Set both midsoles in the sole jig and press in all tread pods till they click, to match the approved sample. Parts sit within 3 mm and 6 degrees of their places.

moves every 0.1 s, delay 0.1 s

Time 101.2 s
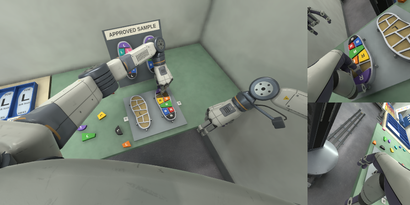C558 R562632299499600500406499467086t515496624i524598626m506598626r490540566l478539560e637569251 L511647360500600500458500591013t515474625i515437625m507455562r490458556l478459551e458586321 E510557

hold
Lt501500500i500495501
L500500500
L500495500t500499500i499495501
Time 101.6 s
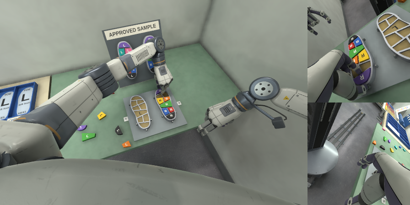C558 R562632299499600500406499466086t515496624i524598626m506598626r490540566l478539560e637569251 L511647360500600500458500591017t515476625i515434625m507455562r490458556l478459551e458586321 E510557

L500489499499500500500
L502489496495500498500i500499500m500501504r500501502l500501501
L505493493492500496500m500501506r500501506l500502505
L507498491491500495500i501501500r500501505l500501504
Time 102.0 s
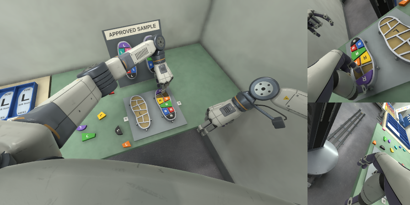C558 R562632299499600500406499466086t515496624i524598626m506598626r490540566l478539560e637569251 L511644359501600497458503591018t515476625i514430626m507455563r490458556l478459551e457585321 E510557

L506502491491500496500m499500506l501501503
L503509494494500498500m499499504r500500502l501501504
L501513498m500500502r500500502l501501504
L500516499i500501499m500500502r500500502
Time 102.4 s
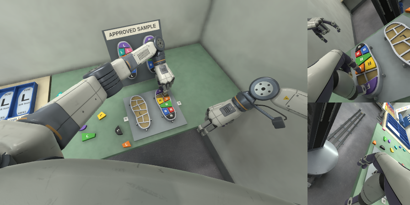C558 R562632299499600500406499466086t515496624i524598626m506598626r490540566l478539560e637569252 L513644356507599486459516590017t515475624i515430626m506456571r490459562l479461557e463585320 E510557

L500520499r500500502
L500520498m500500502r500500502l500500501
L500519497r500500502
Lt498505502m500500501
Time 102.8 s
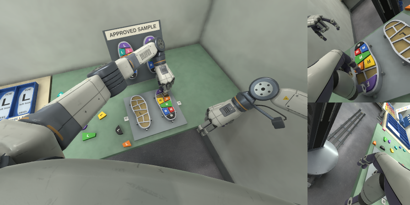C558 R562632299499600500406499466086t515496624i524598626m506598626r490540566l478539560e637569253 L514645357506599487459514590013t517472623i516431625m506456573r490459564l479461559e466584321 E510557

Lt497506502
L499516496t497507502
L499504496t496508503
L498492496497498499500t496514503i499495500
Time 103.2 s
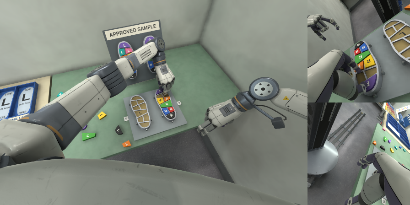C558 R562632299499600500406499466086t515496624i524598626m506598626r490540566l478539560e637569252 L514645357505599488459514590013t516472623i516431625m506456573r490459566l479461559e465584321 E510557

L490488498498491498500t497514502m500500501
L478487500500482499500t499507500e443516498
L463492499501472500500t501498499i500499500e425520490
L452495499501464500500t502495499
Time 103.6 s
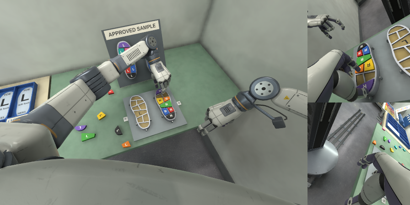C558 R562631299499600500406499467086t515496624i524598626m506598626r490540566l478539560e637569251 L505640356509599489438514577028t513484625i515426625m506456574r490459566l479461559e441591318 E510557

L447498500500460500500
L447499500500459501500
L448500500500459501500
L447500500500459501500
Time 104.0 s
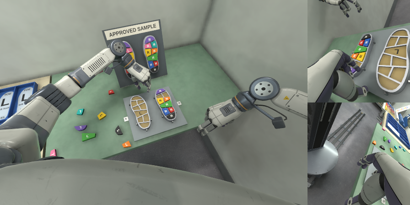C558 R562632299499600500406499467086t515496624i524598626m506598626r490540566l478539560e637569251 L483640356512599496405513529024t515480625i515426625m506456574r490459566l479461559e408598303 E510557

L446500500500459502500
L447500500500459502500e445483456
L447501501500458502500e450476458
L448501501500458501500
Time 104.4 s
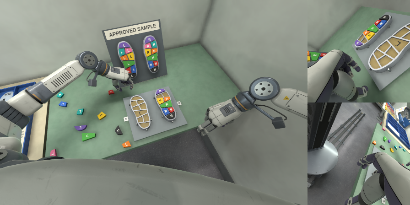C558 R562631299499600500406499467086t515496624i524598626m506598626r490540566l478539560e637569251 L460640356509600503406509469024t515480625i515426625m506456574r490459566l479461559e384591284 E510557

L448500500499458501500
L447500501499458501500
L448500501499459501500
L447501501498458501500
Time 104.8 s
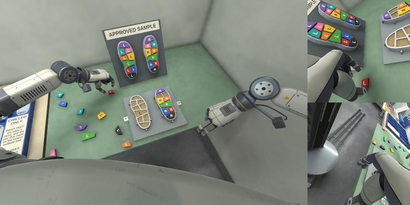C558 R562631299499600500406499467086t515496624i524598626m506598626r490540566l478539560e637569251 L437640357504600506440507420024t515480625i515426625m506456574r490459566l479461559e371578271 E510557

L447500502498458500500
L447500502498458500500
L447500502498458501500
L447501502498458501500
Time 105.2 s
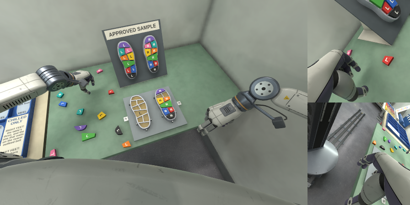C558 R562631299499600500406499467086t515496624i524598626m506598626r490540566l478539560e637569251 L415639357501600505497505400024t515480625i515426625m506456574r490459566l479461559e367571264 E510557

L446501502498457500500
L445501502498457500500
L446501502498458500500
L447502501498458500500
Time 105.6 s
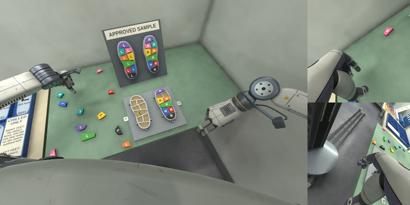C558 R562631299499600500406499467086t515496624i524598626m506598626r490540566l478539560e637569251 L394639358499600503548503413024t515480625i515426625m506456574r490459566l479461559e367571264 E510557

L450504501498460499500
L455507501498463499500
L468509500499473499500
L483510499499483500500
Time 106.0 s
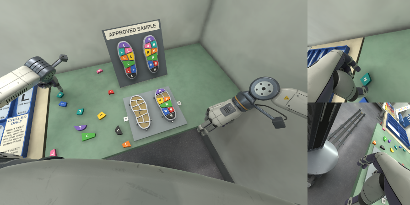C558 R562631299499600500406499467086t515496624i524598626m506598626r490540566l478539560e637569251 L374641358500600501587501451024t515480625i515426625m506456574r490459566l479461559e370578266 E510557

L493506499499491500500
hold
hold
L501501500
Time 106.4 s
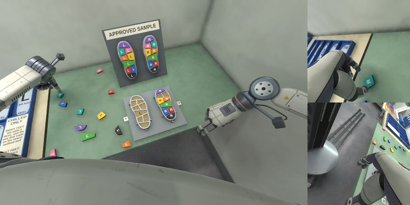C558 R562631299499600500406499466086t515496624i524598626m506598626r490540566l478539560e637569251 L371643358500600500592500461024t515480625i515426625m506456574r490459566l479461559e372582268 E510557

hold
hold
L500511500
L500521500
L500524499
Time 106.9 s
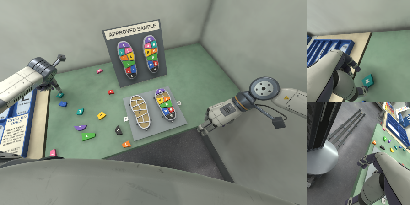C558 R562631299499600500406499466086t515496624i524598626m506598626r490540566l478539560e637569251 L371647358500600500592500461024t515480625i515426625m506456574r490459566l479461559e373585268 E510557

L499519500
L500514500
L500509500t500494500i500505500
L500505500t500488500i500511500
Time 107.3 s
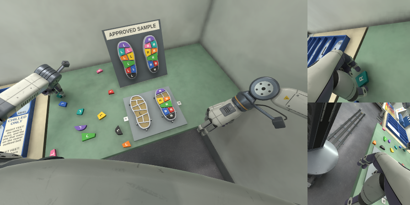C558 R562631299499600500406499466086t515496624i524598626m506598626r490540566l478539560e637569251 L371654358500600500592500461023t515479625i515427625m506456574r490459566l479461559e375588268 E510557

Lt500488500i500511500
Lt500497499i500502499
Lt501494498i501505498m500500498r500500499l500499499
Lt501490497i502510497m500500497r500500497l501500497
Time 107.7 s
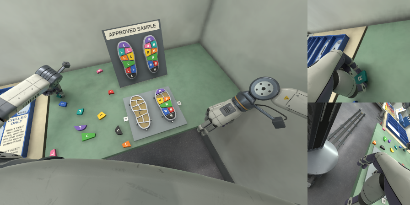C558 R562631299499600500406499466086t515496624i524598626m506598626r490540566l478539560e637569251 L371654358500600500592500461013t515472624i515433625m506456574r490459565l479461559e375588268 E510557

L500499500
L500491500t501490498i501510498m500500497r500500497l501499497
L501483500t501489497m500500497r500500497l501500497
L505476499499506500500m500500497
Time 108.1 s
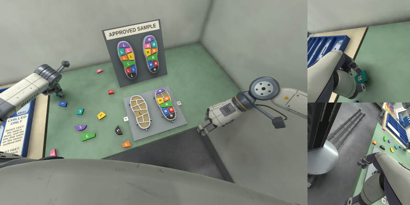C558 R562631299499600500406499466086t515496624i524598626m506598626r490540566l478539560e637569251 L371652358500600500592500461012t515472624i515434625m506456571r490459562l479460556e375588268 E510557

L513472499499513500500i501510497m500500497r500500497l500500498
L532474499500521500500
L553480499500526499500m500500497r499499497l500499498e493484497
L564489498500529499500
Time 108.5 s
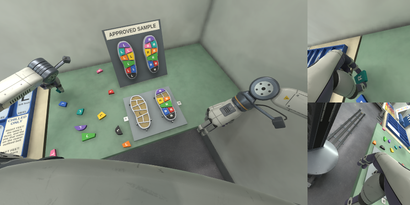C558 R562631299499600500406499466086t515496624i524598626m506598626r490540566l478539560e637569251 L381641358500600500581500441011t515471624i515434625m507456567r491460559l479460554e371580266 E510557

L567496498500530500500m500500497l500499498
L567500498500530500500
L567500499500530499500m500499498r500499499l500499499
L568501499500530499500
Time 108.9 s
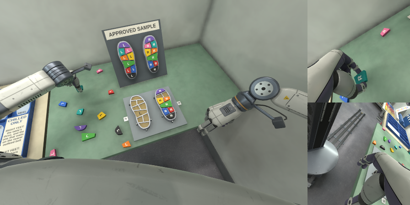C558 R562631299499600500406499466086t515496624i524598626m506598626r490540566l478539560e637569251 L413639357499600500543500410011t515471624i515434625m507456564r490459557l478459551e373583268 E510557

L569500498500530499500
L568500498500529500500m500500499r500499499
L567500498500529500500e519518520
L567500498500530499500
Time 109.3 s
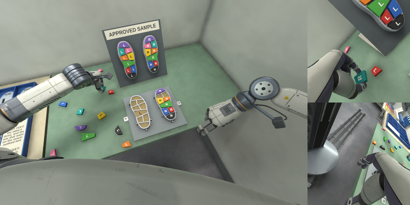C558 R562631299499600500406499466086t515496624i524598626m506598626r490540566l478539560e637569251 L438639356499600500506500400012t515471624i515434625m507455563r490458556l478459551e378591273 E510557

L567500499500530499500
L568500498500530499500
L567500498500530500500
L567500498500529500500
